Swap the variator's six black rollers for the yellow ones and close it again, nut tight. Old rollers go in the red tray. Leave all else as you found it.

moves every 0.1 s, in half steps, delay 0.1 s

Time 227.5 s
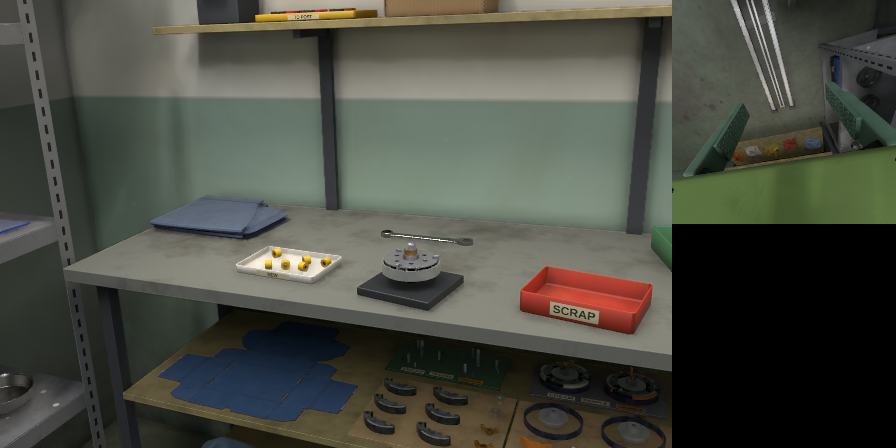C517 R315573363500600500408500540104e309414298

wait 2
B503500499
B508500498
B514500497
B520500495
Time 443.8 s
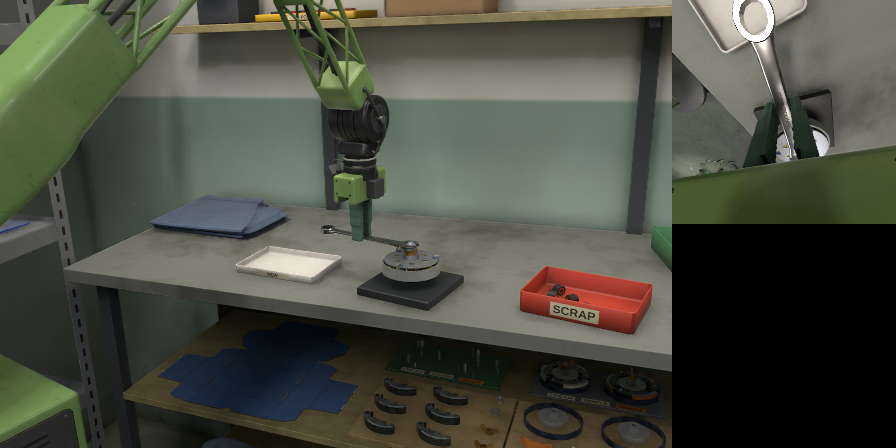C517 R507609567499600499564501577017e464457508

R523500524502532499500
R525500523502532499500
R526500521502530499500
R517500515502520499500
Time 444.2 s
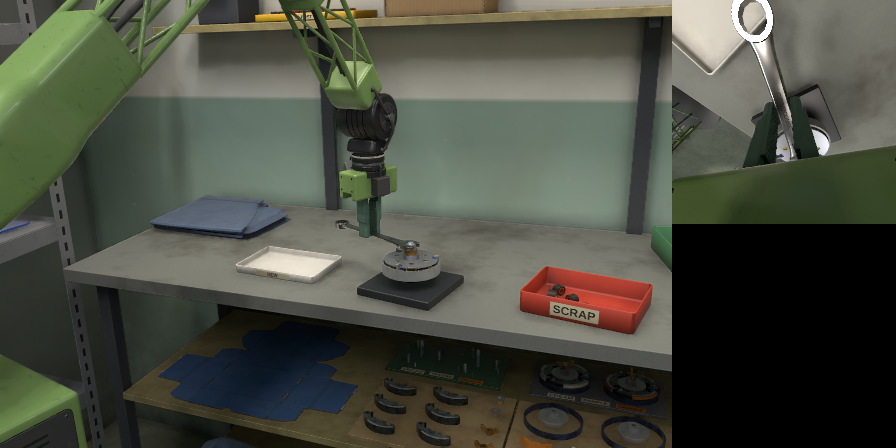C517 R511609571499600499580501559017e466461510

hold
hold
R501500502502498499500
R498500501502494499500
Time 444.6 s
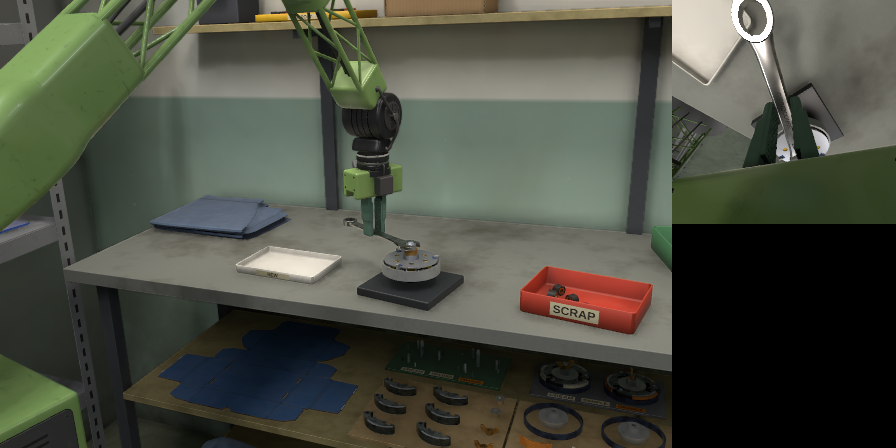C517 R512609572499600499583501555017e466461510

R488500507
R479500517
R473500524
R473496524
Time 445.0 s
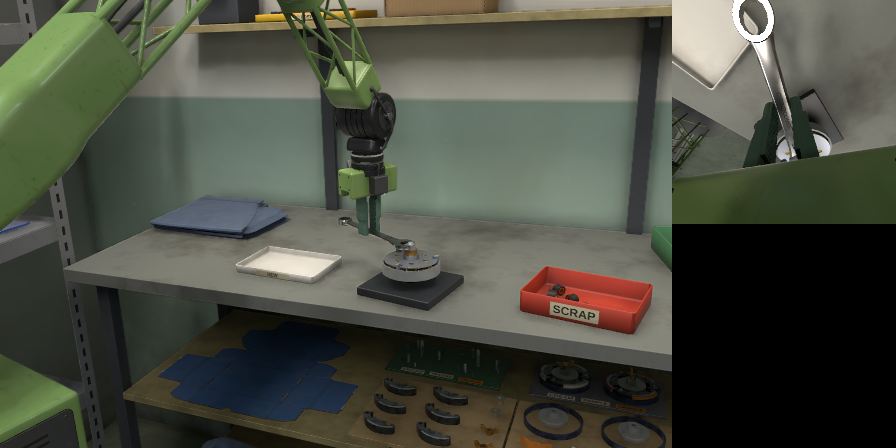C517 R508609575500600500583500556017e464461512

R481480518
R494466515500496500500
R521472532500490500500
R543490556500482500500
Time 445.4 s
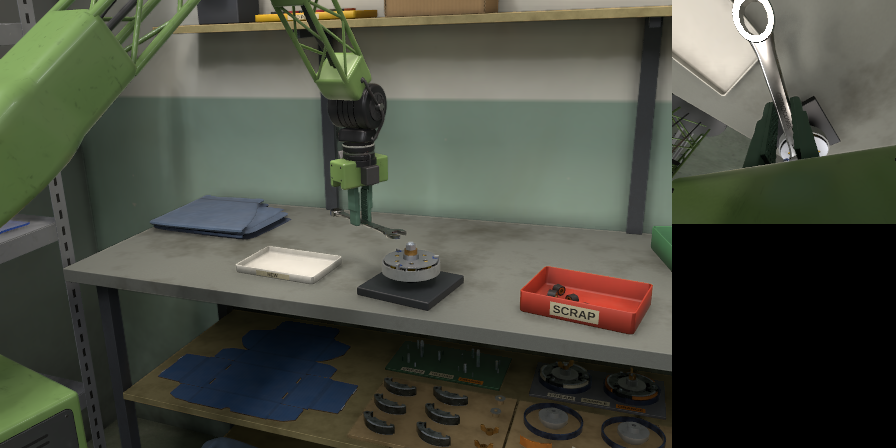C517 R508604581500600500580500560017e461460512

R558508573500476500500
R562514580500474500500
R564520582500472500500
R564526582500472500500
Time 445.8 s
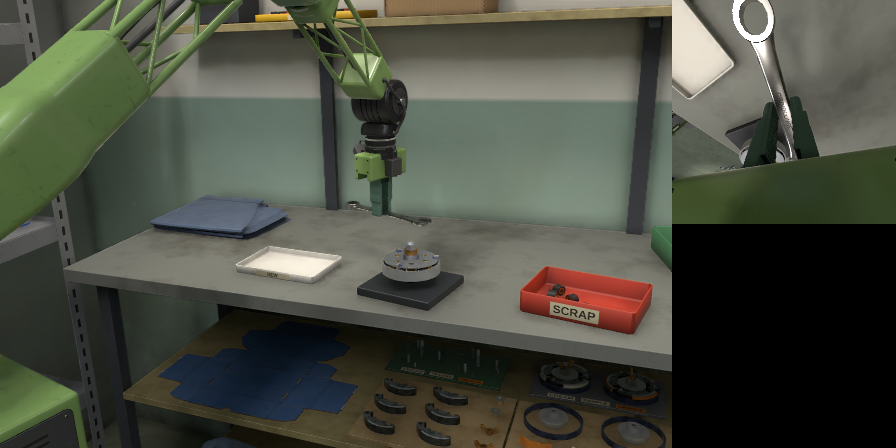C517 R521607598499600499566501575017e468476521

R564528580502474499500
R564528580502474499500
R561530577500474498500
R555536574500476498500
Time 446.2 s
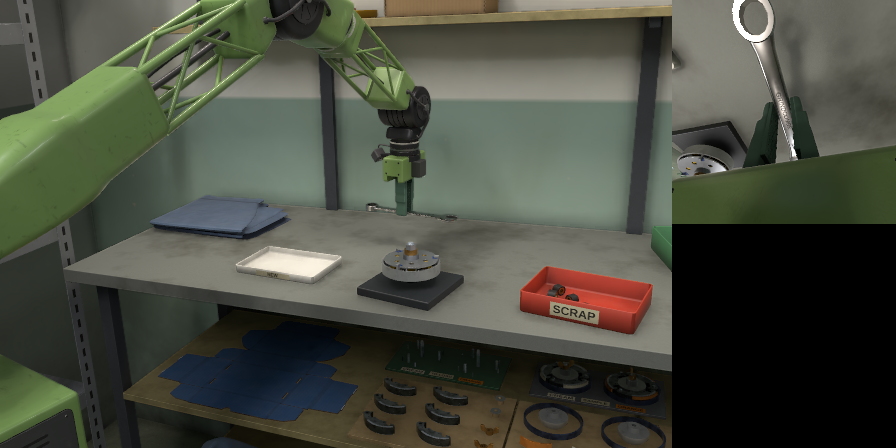C517 R534613615499600499550501587017e475500530

R543542558502480499500
R531550541502486500500
R517556521
R506564508500498498500
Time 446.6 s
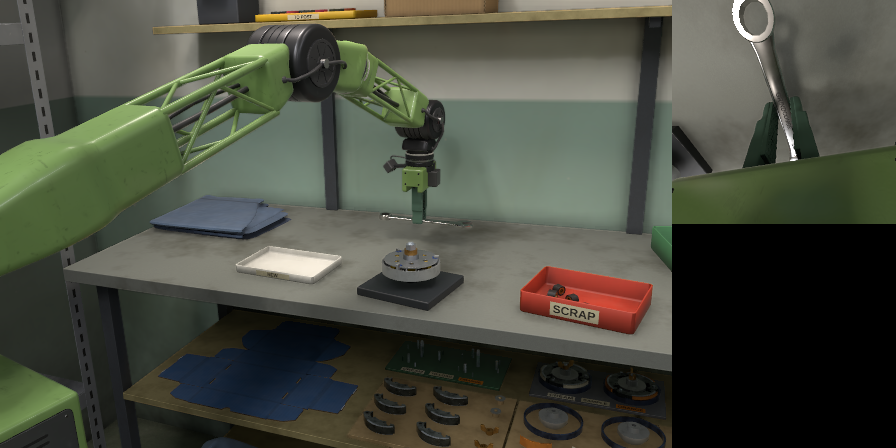C517 R542624625499600500540501592017e480522536

R500546502
R498528500
R500512500
hold
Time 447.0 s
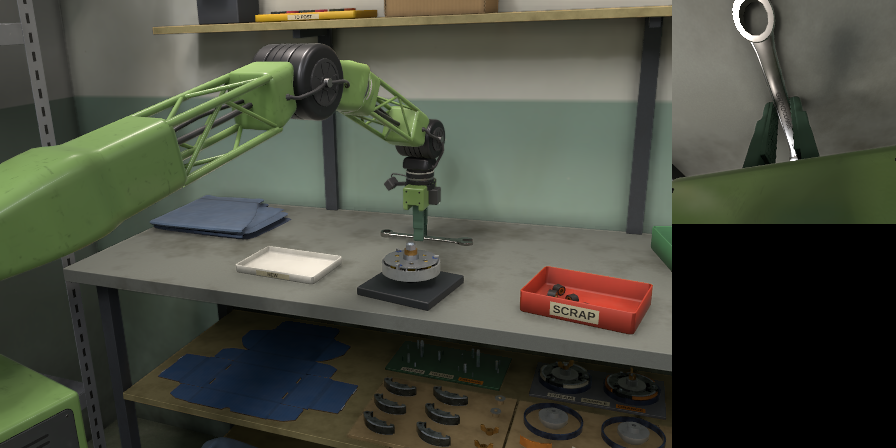C517 R542631625500600500540500592017e480526537

hold
hold
R500502500500500500510
R500502500500500500508
hold
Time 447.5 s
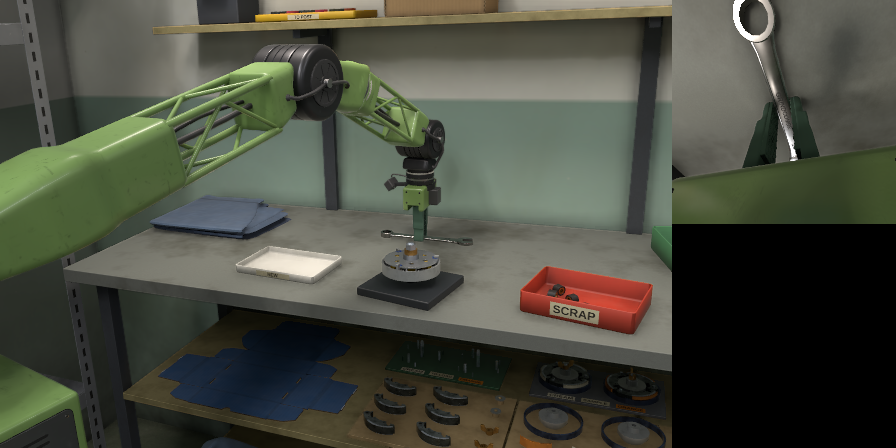C517 R542631625500600500540500592023e480526537

R500504500
R500498500
R500484500
R498460493
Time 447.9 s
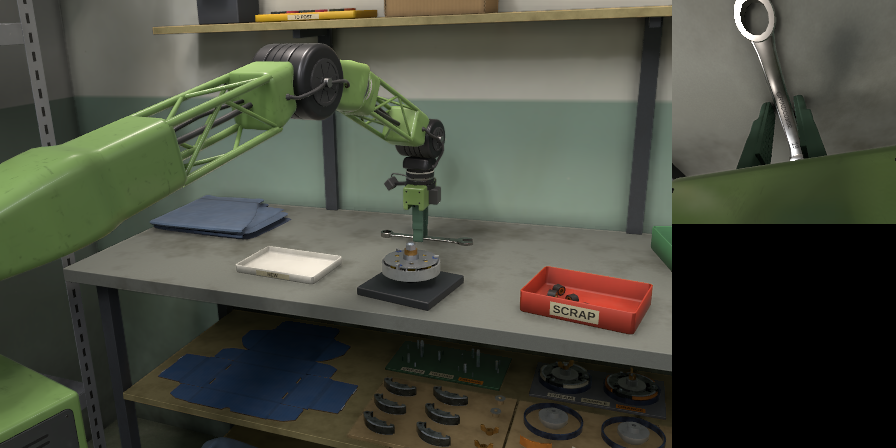C517 R542629625500600500540500592026e480525536

R491434479
R483424463500500500540
R474432442500500502540
R467444426500500502540
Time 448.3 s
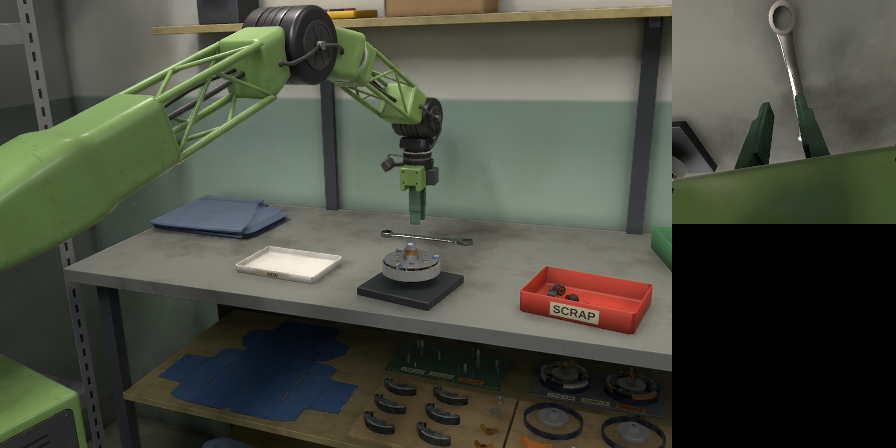C517 R538615617500600500540500592040e477504531

R465448419500500500540
R464446416500500500540
R463450418498500501536
R469454426
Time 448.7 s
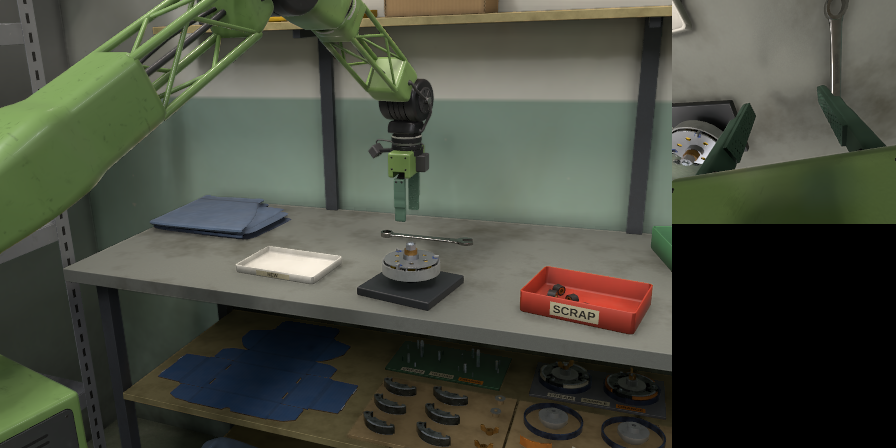C517 R530604599500600501540500592097e472479520

R477468447
R486480467500500500500
hold
R499498498
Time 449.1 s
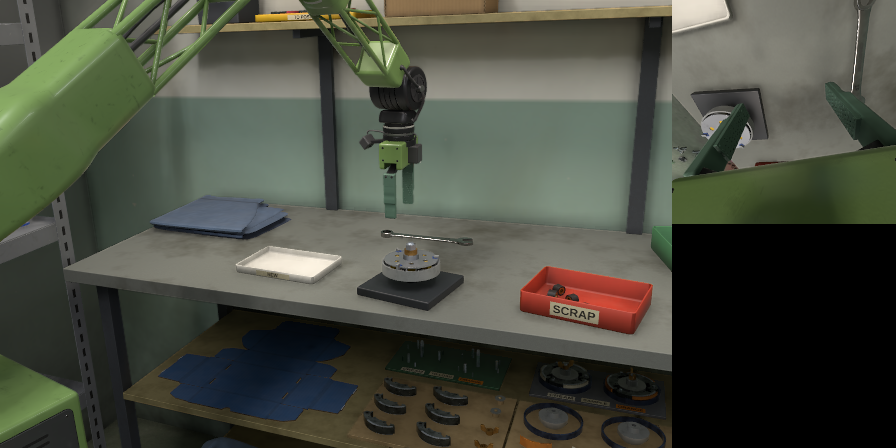C517 R527598591500600501540499592104e470469514

hold
R500500500
hold
hold
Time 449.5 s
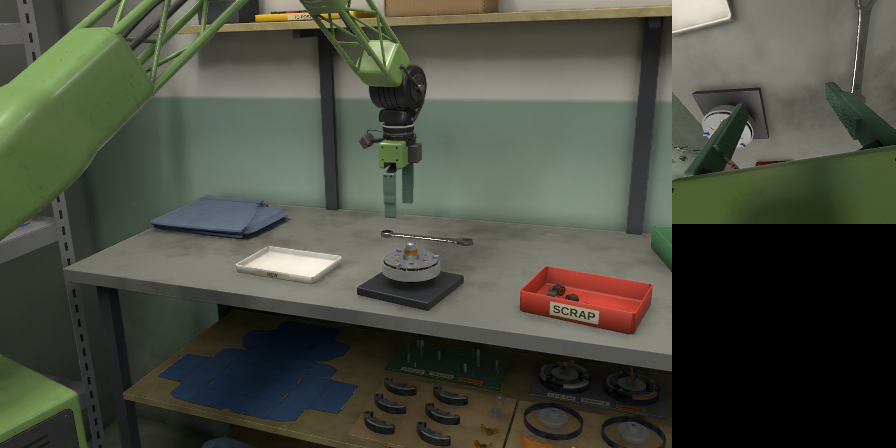C517 R527599591500600500540500592104e470469514

hold
hold
hold
hold
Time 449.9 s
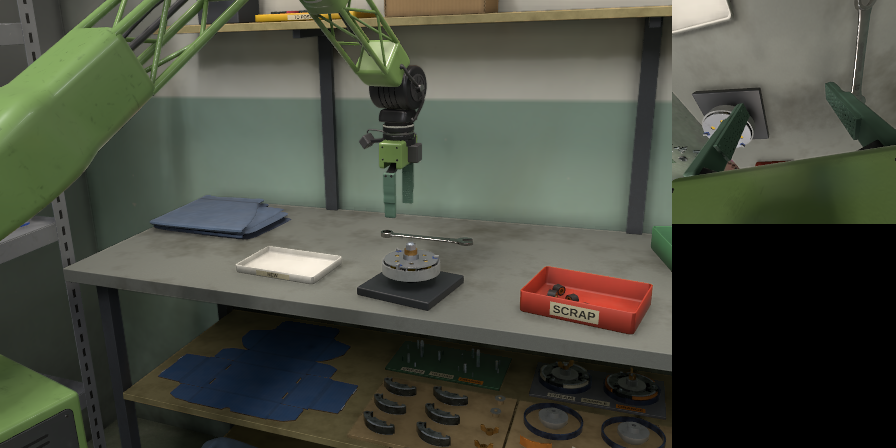C517 R527599591500600500540500592104e470469514

hold
hold
hold
hold
